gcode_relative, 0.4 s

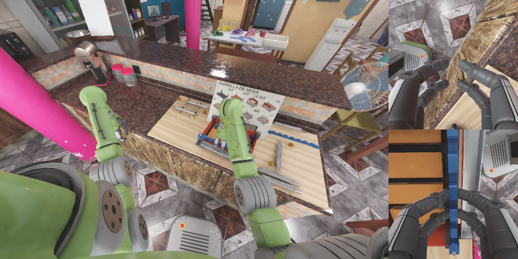R 518 -66 1068, -1 -1 -100, -94 33 0, 5, tips 18 -10 146, 18 11 146, -18 11 146, -18 -11 146. L 444 463 1112, 1 0 -100, 97 24 1, 13, tips 19 15 146, 18 -15 146, -18 -15 147, -18 15 146. Base. Camera 109 15 1673, 62 11 -78, 17 -99 0

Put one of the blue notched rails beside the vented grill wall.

T1 G91 G1 X-0.4 Y-0.1 Z-2.3 A0.0 B0.0 C0.0 S7.5
T1 M100 (thumb) 0.0 -27.9 15.6
T1 M100 (index) 0.0 38.4 25.2
T1 M100 (middle) 0.0 37.3 23.2
T1 M100 (ring) 0.0 -36.7 22.3
T2 G91 G1 X0.0 Y0.0 Z0.0 A0.0 B0.0 C0.0 S13.1
